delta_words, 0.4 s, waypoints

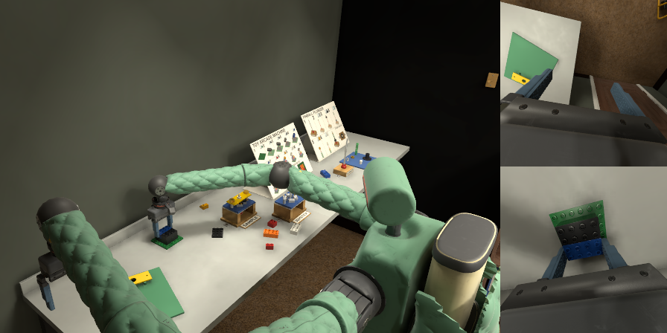R -345 966 1413, 0 100 0, -59 0 -81, 63. L -411 693 754, 0 100 0, -64 0 -77, 110. Base. Camera 1009, 1 43 90, 100 -2 0

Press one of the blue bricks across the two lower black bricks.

R right 0 ccw 1 open 11 L right 1 up 1 tipaway 0 B500501500
